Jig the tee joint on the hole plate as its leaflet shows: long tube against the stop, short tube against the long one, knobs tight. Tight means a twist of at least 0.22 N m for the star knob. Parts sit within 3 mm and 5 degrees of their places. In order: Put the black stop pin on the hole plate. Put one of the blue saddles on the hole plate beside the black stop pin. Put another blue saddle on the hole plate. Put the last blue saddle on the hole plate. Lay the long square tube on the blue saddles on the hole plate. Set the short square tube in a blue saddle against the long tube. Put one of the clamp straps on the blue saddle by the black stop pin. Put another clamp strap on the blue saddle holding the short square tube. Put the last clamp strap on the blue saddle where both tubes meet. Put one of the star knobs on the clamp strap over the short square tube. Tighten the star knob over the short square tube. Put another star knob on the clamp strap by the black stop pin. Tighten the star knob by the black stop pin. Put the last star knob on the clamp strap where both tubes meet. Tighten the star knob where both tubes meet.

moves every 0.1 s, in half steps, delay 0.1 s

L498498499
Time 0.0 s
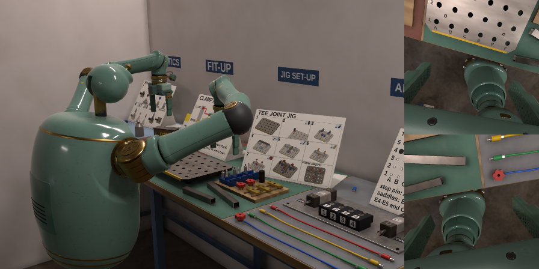C514 R515620659500600501561501421110e522576587 L453604753500600501562500421110e382565752

B501499500
R498498499 B504497500
L501500498 B507493500
B511490499
B514487499
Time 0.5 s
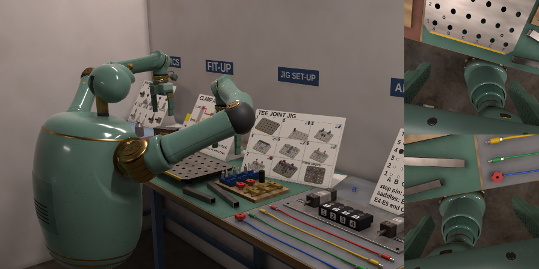C514 R519620658500600501561501421110e525576586 L456604753501600501562500421110e386565752

B517484499
B520481499
R501500498 B522480499
B523479499
B524477499
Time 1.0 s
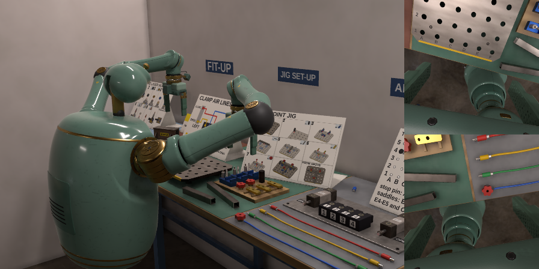C514 R534620656500600501561501420110e539576584 L471604751500600501561500421110e400565751

B524477499
B524477498
B523479498
B522480499
B519482499
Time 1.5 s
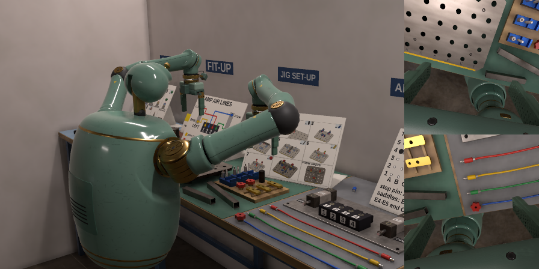C514 R551620654500600501560501420110e556576582 L489604749500600501561500421110e418565749

B517484499
B514487499
B510490500
B507494500
hold
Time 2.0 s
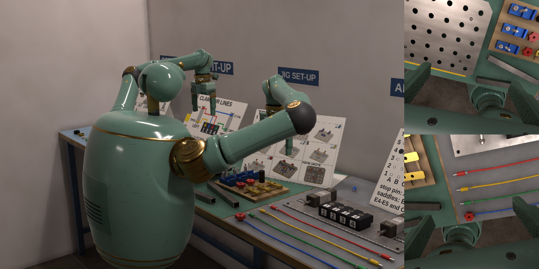C514 R560620653500600501560501420110e565576581 L498604748500600501561500421110e427565748

hold
hold
hold
hold
hold
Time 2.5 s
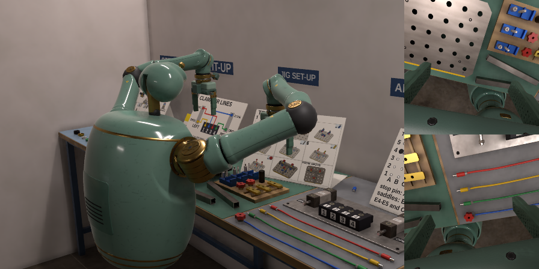C514 R560620653500600501560501420110e565576581 L498604748500600501561500421110e427565748

hold
R513506484500512500500 L514512493500512500500
R531514465500524500500 L532526485500526500500
R554524442500540500500 L557546476500542500500
R568530424500554500500 L576558468500554500495
R576534414500562500500 L584568463500562500500
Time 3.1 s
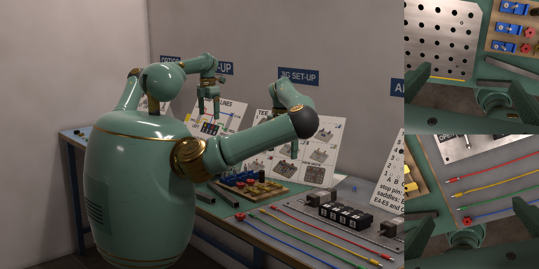C514 R568624644500600501541501409110e565580570 L507611745500600500541500409107e438570749

R579534413498562499500 L587570462501564498476
R579534411498564499500 L589572463501566498500
R579534413498562499500 L588570465501566498475
R578536415498562499500 L589570463501566498500
R574532420499558497500 L587570462499566497485
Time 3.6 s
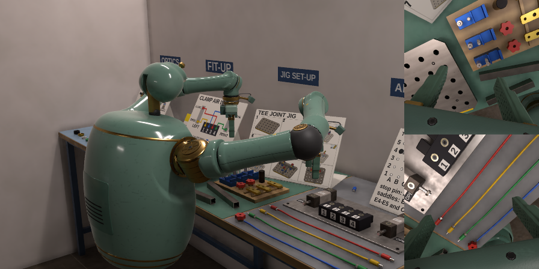C514 R589634621500600500485500401110e562589553 L530630736499600501483500401056e462585745

R558524437499546497500 L586574464499566497500
R540516456501530498500 L583578465501566498500
R520508478501514498500 L573582469502564496500
L557586476502560496500
R498498499498502499500 L534572486502544496500
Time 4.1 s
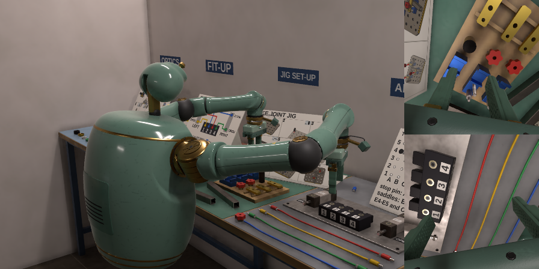C514 R601639609500600501456501410110e561593548 L551650727499600500431499428041e481603732

L515552495502528496500
L503526499
L500508500501504498500
hold
L500498500
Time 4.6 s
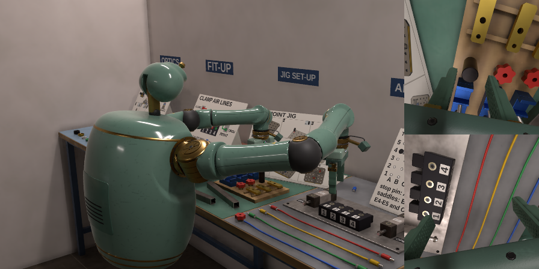C514 R601639609501600500456500410110e561593549 L555660726500600500419500441041e482608730

R499498502
hold
hold
L498496499
hold
hold
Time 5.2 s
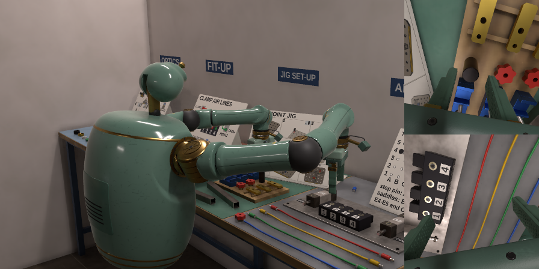C514 R601639609501600500456500410110e561593549 L555660726501600500419501441041e482608730

hold
L499520502
L501542503
L499550502499500502500
L499544502
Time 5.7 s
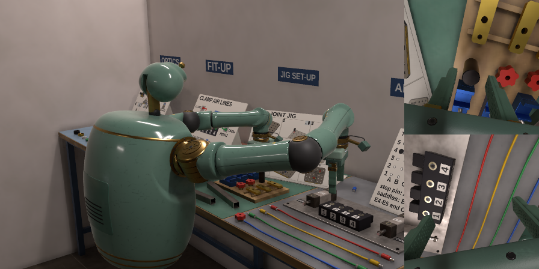C514 R601639609501600500456500410110e561593549 L555665726500600500419500441041e482612730

L498528499
L499514497
hold
hold
hold
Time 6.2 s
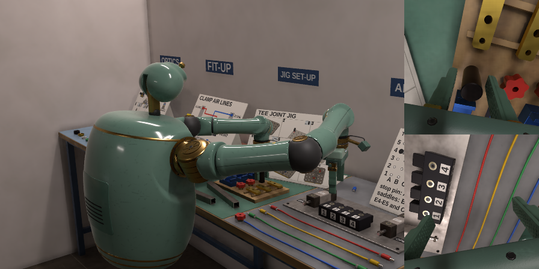C514 R601639609501600500456500410110e561593549 L555671726500600500419500441041e483614729

L497498501500500500460
hold
hold
hold
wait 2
L500476500
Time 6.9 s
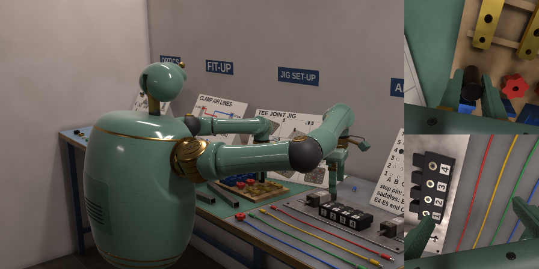C514 R601639609501600500456500410110e561593549 L555671727500600500419500441025e482614729

L497450501
L490418509
L476400521e480440527
L455400542
L436418560500500500500
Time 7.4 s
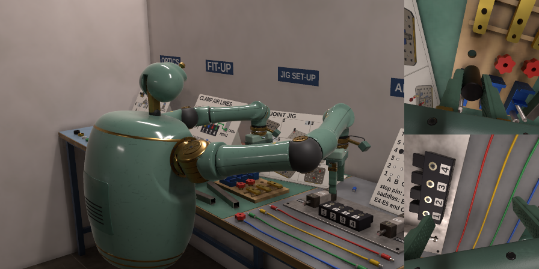C514 R601639609500600500456500410110e561593549 L550651731500600501419501441025e478603735

L421442576
L415464582
L409482586
L408492588
L408496588
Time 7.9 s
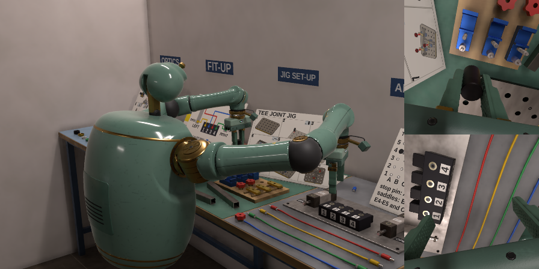C514 R601639609500600500456500410110e561593549 L528643752501600500419501441025e456599752

L410498588
L408500588
L408500588
L408498588
L411498587
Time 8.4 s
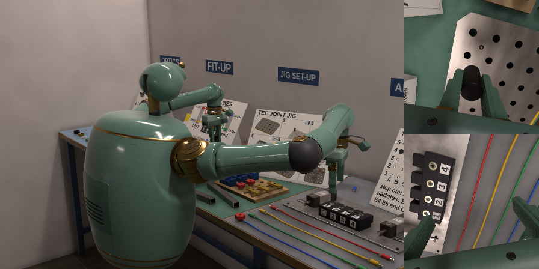C514 R601639609501600500456500410110e561593549 L504643775500600500419500441025e435602759

L411498587
L411498587502498501500
L411506587
L414516584
L426542571
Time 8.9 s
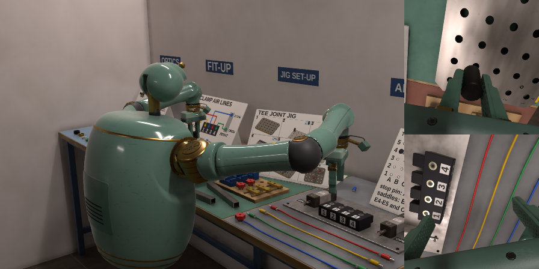C514 R601639609501600500456500410110e561593549 L480645798500600500419500441025e420604761

L442562556
L465564533503500499500
L486550514
L497528501
L501508498
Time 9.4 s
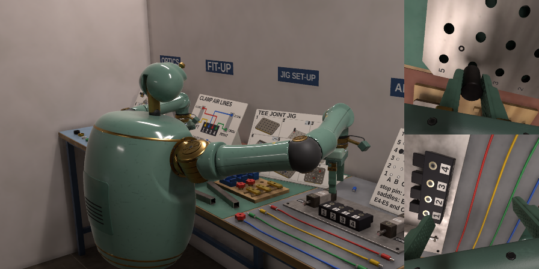C514 R601639609501600500456500410110e561593549 L472658806500600501420501441025e415610760

hold
hold
L499504497497502501500
L497510497
L498512499
L498508499
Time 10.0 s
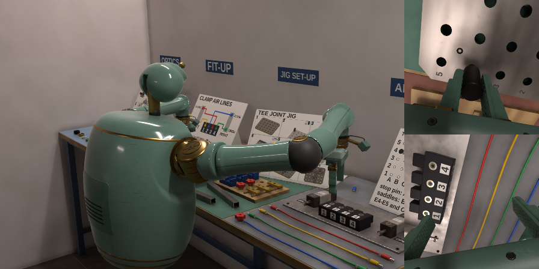C514 R601639609501600500456500410110e561593549 L472661806500600500419500441025e416611760

L501508498
L498510499
L498514499
L500512500
L501506498
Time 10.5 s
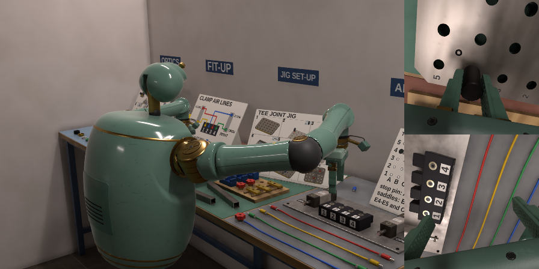C514 R601639609501600500456500410110e561593549 L472664806500600500419500441025e416613760

hold
hold
L498502499500500500513
hold
hold
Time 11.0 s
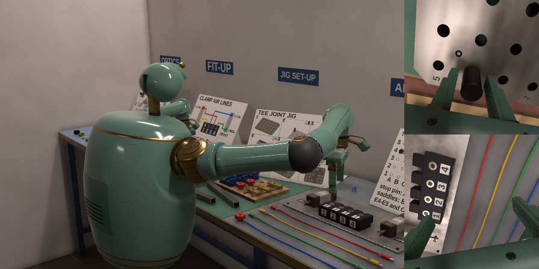C514 R601639609501600500456500410110e561593549 L472664806500600500419500441038e415613760

hold
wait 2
L501480498
L503458493
L516438472
L530434447e500470500
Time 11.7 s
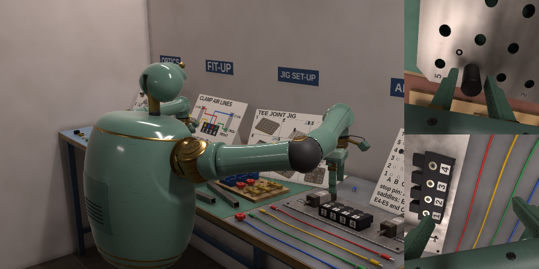C514 R601639609501600500456500410110e561593549 L472659804500600500419500441038e415610760

L544450423e502472501
L551472406
L556490400497502501500
L557496398498502499504
L558500396
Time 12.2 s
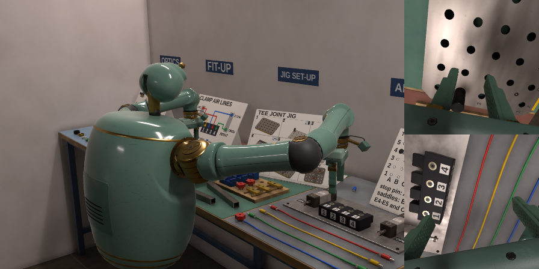C514 R601639609501600500456500410110e561593549 L485650783500600501418500442038e418606761

L558500396498500499505
L558500396
L558498396
L558498396498502499500
L557500398
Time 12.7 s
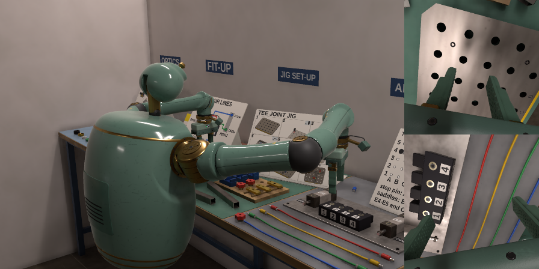C514 R601639609501600500456500410110e561593549 L499650759500600501419501442044e427604760

L559500399
L556502400500502500503
L554512405
L547524416
L529534445
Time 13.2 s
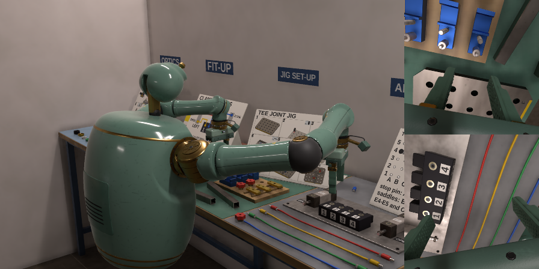C514 R601639609501600500456500410110e561593549 L516652731500600501418501443047e450603755

L512536475498500499500
L502524494
hold
L498500499
hold
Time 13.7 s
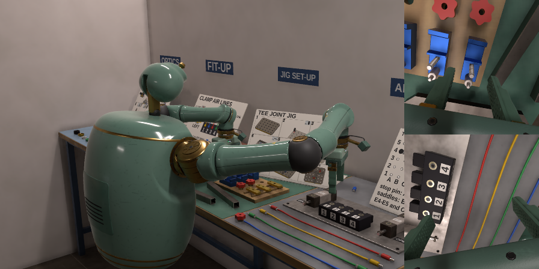C514 R601639609501600500456500410110e561593549 L519658726500600501418500443047e453606754

L498502499
L499514502
L499530502
L498550499
L498562499
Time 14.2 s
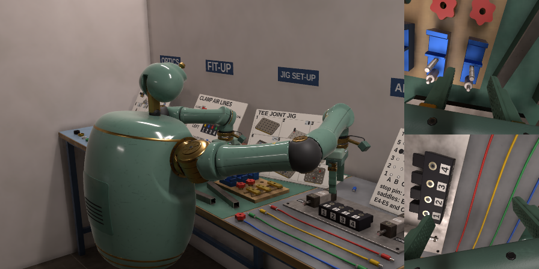C514 R601639609501600500456500410110e561593549 L519662726500600501418500443047e452610754

L498554499
L500538500
L500522500
L498512499
L498504499
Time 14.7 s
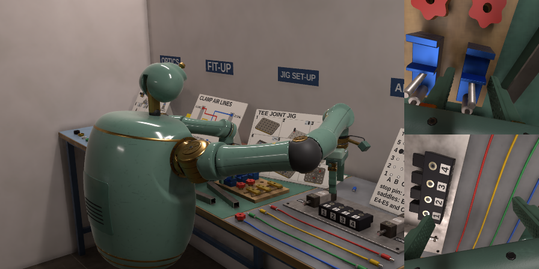C514 R601639609501600500456500410110e561593549 L519673726500600501418500443047e452616753

hold
hold
L498498499500498500460
L498498499500498500460
L500500500500500500465
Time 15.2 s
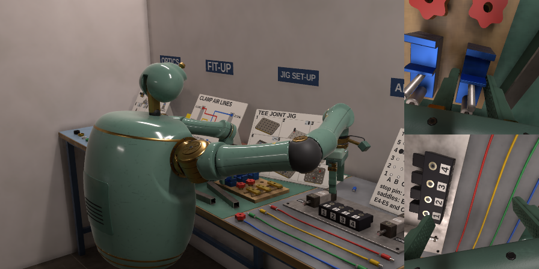C514 R601639609501600500456500410110e561593549 L519674726500600501418500443030e452616753

hold
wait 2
L498478499500502500500
L497454501500508500500
L495424511500524500500
L488406523500538500500
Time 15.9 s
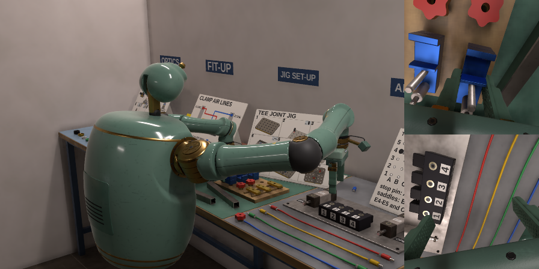C514 R601639609501600500456500410110e561593549 L519668726500600501415500447030e452611754

L478404547500548500500
L467416571500550500500
L459438589500552500500
L453460600500552500500
L451480603500552500500
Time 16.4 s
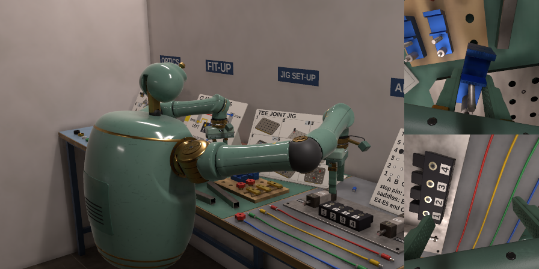C514 R601639609501600500456500410110e561593549 L511647742500600500401500488030e439604758

L450490607502552501500
L451496610502552501500
L449498609502552501500
L449498609500550500500
L450500607501550498500
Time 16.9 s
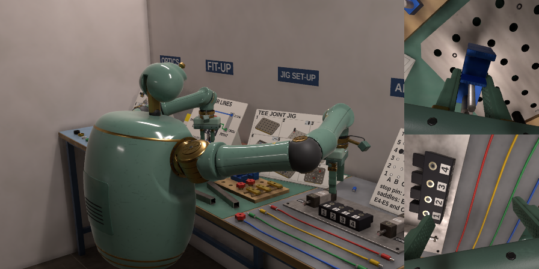C514 R601639609501600500456500410110e561593549 L498646770500600500406500535030e428609760

L451510605503552499500
L451524603503552499500
L460546587502550501500
L468566567502546501500
L480564537503534499500
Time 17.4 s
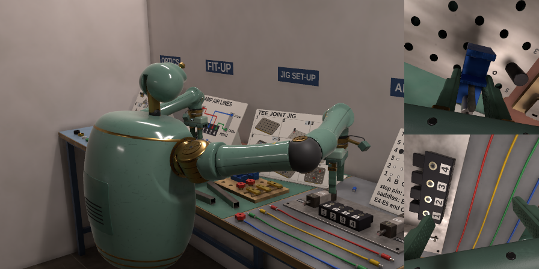C514 R601639609501600500456500410110e561593549 L486653796499600499432500574030e426617760

L492548514503522499500
L497526503
hold
hold
hold
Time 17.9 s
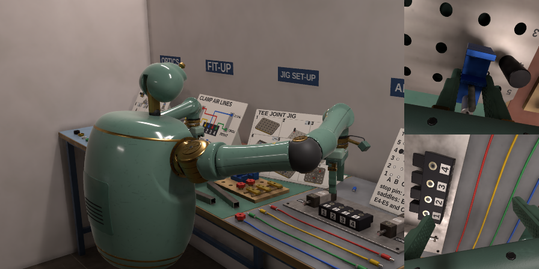C514 R601639609501600500456500410110e561593549 L484662799500600501443499582030e425621759

L499500497
L499504497499500502500
L499506497
L501506498
L500508500
L498510499
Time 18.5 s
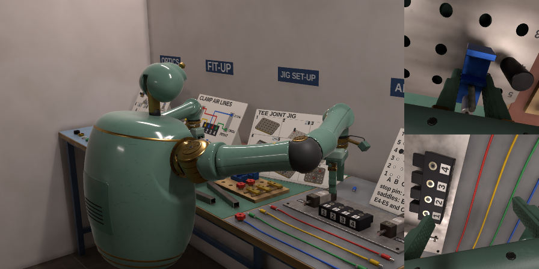C514 R601639609501600500456500410110e561593549 L484664799499600500443499582030e426622759

L498514499
L500516500
hold
L498500499
hold
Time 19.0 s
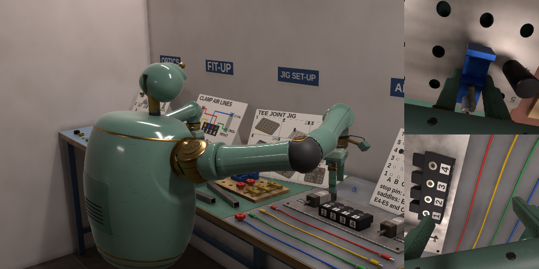C514 R601639609501600500456500410110e561593549 L484667799499600500443499582030e425623759

hold
L500502500500500500513
hold
hold
L498498499
hold
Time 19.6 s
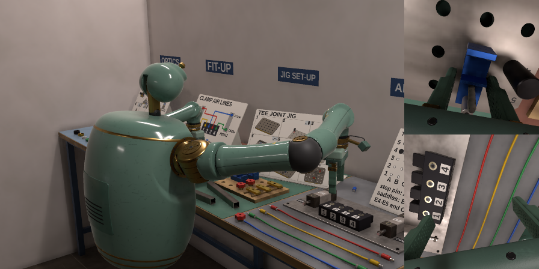C514 R601639609501600500456500410110e561593549 L484667799499600500443499582043e425624759

hold
hold
L500478500
L500456500
L498432499
L500422496
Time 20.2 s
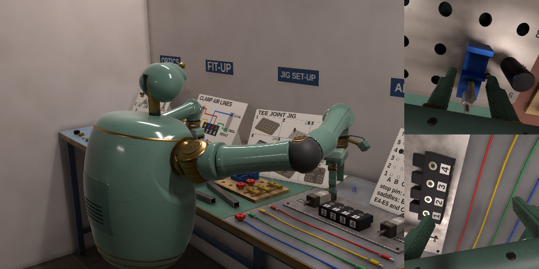C514 R601639609501600500456500410110e561593549 L484661799499600500443499582043e426620759

L511426483500490500500
L525446465500478500500
L545472438500460500500
L559492414500444500500
L565502404498436499500
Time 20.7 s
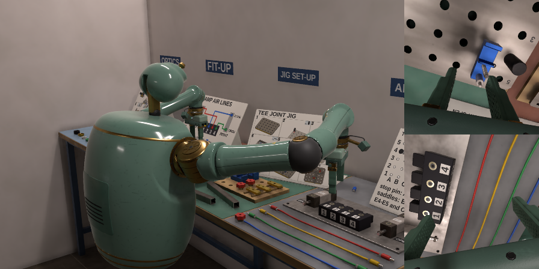C514 R601639609501600500456500410110e561593549 L489647792499600501430499572043e428613760

L569504401498434499503
L569504401498436499500
L569504401498436499500
L568504402498436499500
L568502402500436500500
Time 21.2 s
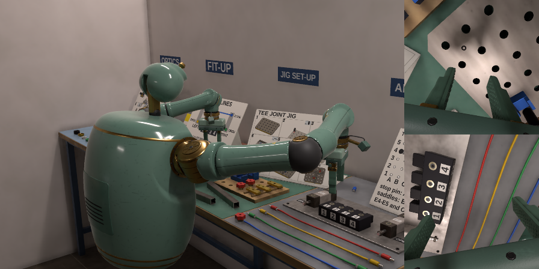C514 R601639609501600500456500410110e561593549 L509649764500600501401500515046e441608758

L566502402500436500500
L566506402500436500500
L563516409498438499500
L557528419499442497500
L536536448501456498500
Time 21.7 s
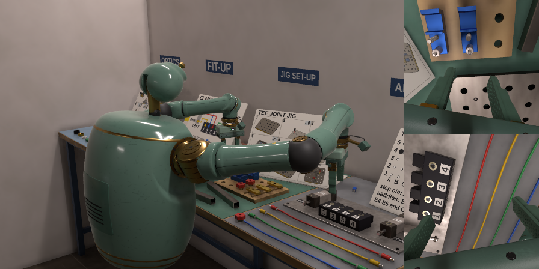C514 R601639609501600500456500410110e561593549 L527651739499600501409500459046e458604751

L516536476500472500500
L503524493498486499500
hold
hold
hold
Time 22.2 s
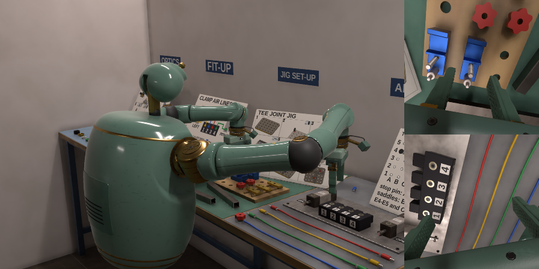C514 R601639609501600500456500410110e561593549 L531658734500600500418500443046e460606750

L499514502
L501532503
L499552502501500498500
L500562500
L500554500
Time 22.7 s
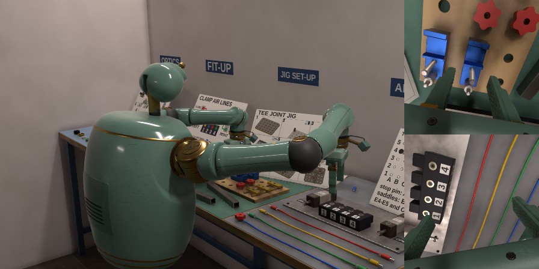C514 R601639609501600500456500410110e561593549 L531666734500600501418501443046e460612749

L500538500
L498522499
L498512499
hold
hold
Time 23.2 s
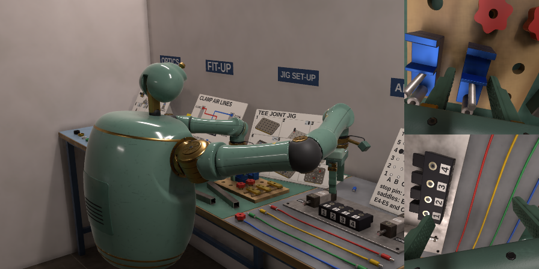C514 R601639609501600500456500410110e561593549 L531674734500600501418501443046e460616749

L500498500500500500460
L498498499500500500460
L498498499500500500460
hold
hold
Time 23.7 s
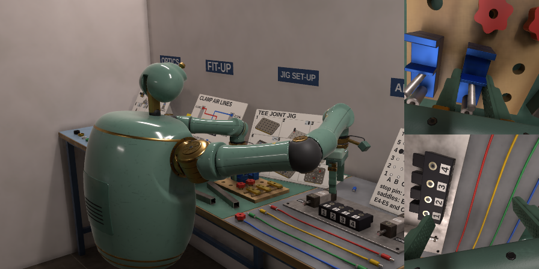C514 R601639609501600500456500410110e561593549 L531674734500600501418501443030e460616749

hold
L500478500
L497454501
L489422506
L474404511
L452404523
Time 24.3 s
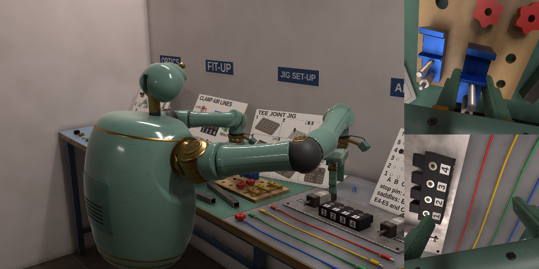C514 R601639609501600500456500410110e561593549 L529660736501600501418501443030e458607751

L430418534
L412440546499500502500
L401460552
L395480556
L393490556
